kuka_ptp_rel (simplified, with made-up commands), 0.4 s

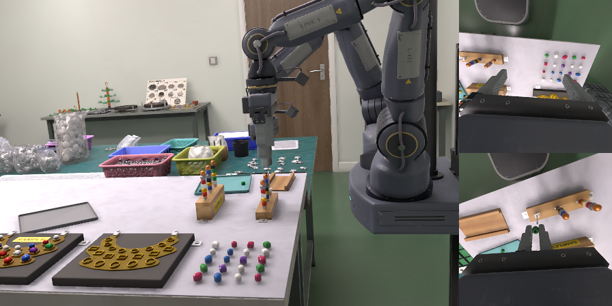R joints -55 44 -24 95 0 56 47, 406 44 974, 0 -1 -100, 20 98 -1, 12. L joints -6 1 -14 104 -21 73 -2, 363 331 1079, 0 0 -100, 0 100 0, 110. Torso joints 525. Base. Camera 208 1390 1297, 22 -95 -21, -98 -20 -8

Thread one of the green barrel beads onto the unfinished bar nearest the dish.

R: PTP_REL {A1 -0.13, A2 0.29, A3 0.41, A4 -0.20, A5 0.05, A6 0.16, A7 -0.21}
R: GRIP(0.0)
